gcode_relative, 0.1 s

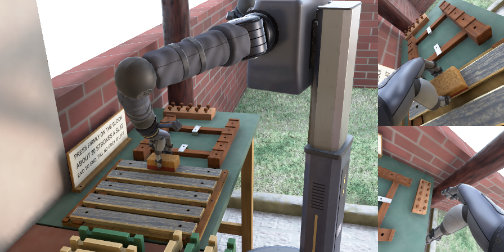R 407 -252 285, 0 0 -100, 100 0 0, 96, tips 15 -12 123, 21 106 124, 4 106 125, -13 107 122, -28 104 102. L 361 241 43, 2 1 -100, -28 96 0, 48, tips 14 -15 124, 24 -77 125, 6 -77 125, -10 -43 56, -22 -42 51. Base. Camera -423 1211 691, 52 -76 -39, -83 -55 -5

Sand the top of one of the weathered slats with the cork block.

T2 G91 G1 X-26.6 Y-8.2 Z-0.1 A0.0 B0.0 C0.0 S33.0
